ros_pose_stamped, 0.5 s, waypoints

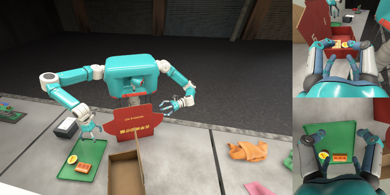R 454 -325 912, 1 2 -100, 92 39 2, 97, tips 0 -55 123, 55 0 123, 0 55 123, -55 0 123. L 365 170 950, 1 -98 -22, -71 -16 68, 44, tips 0 28 123, 29 0 123, 0 -29 123, -29 0 123. Base. Camera 1025 -80 1619, -77 16 -62, 21 98 -1
right_pose: {position: {x: 0.4542, y: -0.3245, z: 0.9117}, orientation: {x: -0.550, y: -0.835, z: -0.010, w: 0.000}}
right_gripper: {position: 0.0971}
right_thumb: {thumb_x: 0.0000, thumb_y: -0.0552, thumb_z: 0.1229}
right_index: {index_x: 0.0553, index_y: 0.0000, index_z: 0.1233}
right_middle: {middle_x: 0.0000, middle_y: 0.0553, middle_z: 0.1232}
right_ring: {ring_x: -0.0550, ring_y: 0.0000, ring_z: 0.1231}
left_pose: {position: {x: 0.3647, y: 0.1695, z: 0.9504}, orientation: {x: 0.720, y: -0.299, z: 0.247, w: 0.575}}
left_gripper: {position: 0.0435}
left_thumb: {thumb_x: 0.0000, thumb_y: 0.0282, thumb_z: 0.1229}
left_index: {index_x: 0.0287, index_y: 0.0000, index_z: 0.1231}
left_middle: {middle_x: 0.0000, middle_y: -0.0287, middle_z: 0.1230}
left_ring: {ring_x: -0.0291, ring_y: 0.0000, ring_z: 0.1227}
base: {forward: 0.0000, left: 0.0000, turn_left: 0.000}

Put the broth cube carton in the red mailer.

right_pose: {position: {x: 0.5798, y: -0.3653, z: 0.8943}, orientation: {x: -0.563, y: -0.827, z: -0.007, w: -0.004}}
right_thumb: {thumb_x: 0.0000, thumb_y: -0.0549, thumb_z: 0.1228}
right_index: {index_x: 0.0553, index_y: 0.0000, index_z: 0.1228}
right_middle: {middle_x: 0.0000, middle_y: 0.0556, middle_z: 0.1231}
right_ring: {ring_x: -0.0554, ring_y: 0.0000, ring_z: 0.1230}
left_pose: {position: {x: 0.3650, y: 0.1696, z: 0.9505}, orientation: {x: 0.720, y: -0.298, z: 0.247, w: 0.576}}
left_gripper: {position: 0.0429}
left_thumb: {thumb_x: 0.0000, thumb_y: 0.0283, thumb_z: 0.1229}
left_index: {index_x: 0.0280, index_y: 0.0000, index_z: 0.1228}
left_middle: {middle_x: 0.0000, middle_y: -0.0281, middle_z: 0.1225}
left_ring: {ring_x: -0.0296, ring_y: 0.0000, ring_z: 0.1230}
base: {forward: -0.0002, left: 0.0000, turn_left: 0.000}
